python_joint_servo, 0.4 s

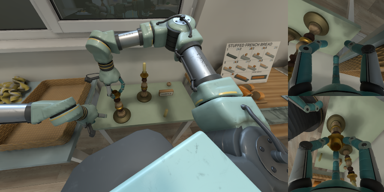R joints 109 23 -103 98 -104 98 -105, 488 -74 945, 0 1 -100, 85 -53 0, 42, tips 0 -29 147, 25 14 147, -25 14 147. L joints 102 27 -114 129 -143 76 -151, 455 56 852, 40 -19 -90, -41 84 -36, 50, tips 0 33 147, 29 -17 147, -29 -16 147. Torso joints 284. Base. Head -29 48. Camera 95 -38 1318, 59 -32 -74, -48 -88 0
right.servo_j([1.895, 0.397, -1.801, 1.717, -1.811, 1.710, -1.841])
right.gripper.move(0.042)
right.move_thumb(0.000, -0.029, 0.147)
right.move_index(0.025, 0.014, 0.147)
right.move_middle(-0.025, 0.014, 0.147)
left.servo_j([1.783, 0.480, -1.995, 2.256, -2.497, 1.326, -2.628])
left.gripper.move(0.050)
left.move_thumb(0.000, 0.033, 0.147)
left.move_index(0.029, -0.017, 0.147)
left.move_middle(-0.029, -0.016, 0.147)
torso.move(0.284)
base.move(0.000, 0.000, 0.000)
head.move(-0.501, 0.835)

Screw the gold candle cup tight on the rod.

right.servo_j([1.896, 0.397, -1.801, 1.717, -1.811, 1.710, -1.839])
right.gripper.move(0.026)
right.move_thumb(0.000, -0.019, 0.147)
right.move_index(0.017, 0.010, 0.147)
right.move_middle(-0.017, 0.010, 0.147)
left.move_thumb(0.000, 0.034, 0.147)
left.move_index(0.029, -0.018, 0.147)
left.move_middle(-0.029, -0.017, 0.147)
head.move(-0.499, 0.835)
